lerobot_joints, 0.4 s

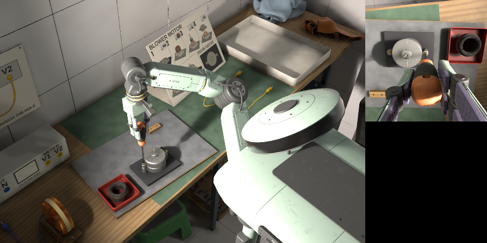R joints 39 113 -61 96 -59 114 -111, 630 112 1101, -5 1 -100, -1 100 2, 31. Torso joints 614. Base. Camera -247 676 2148, 54 -47 -70, -65 -76 0
{"j1.pos": 39.4, "j2.pos": 112.9, "j3.pos": -61.1, "j4.pos": 96.4, "j5.pos": -58.5, "j6.pos": 113.7, "j7.pos": -110.5, "grip.pos": 26, "t1.pos": 613.5, "forward.pos": 0.0, "left.pos": 0.0, "turn_left.pos": 0.0}

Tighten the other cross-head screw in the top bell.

{"j1.pos": 41.3, "j2.pos": 114.8, "j3.pos": -63.0, "j4.pos": 97.4, "j5.pos": -57.0, "j6.pos": 110.4, "j7.pos": -99.9, "grip.pos": 0, "t1.pos": 613.4, "forward.pos": 0.0, "left.pos": 0.0, "turn_left.pos": 0.0}
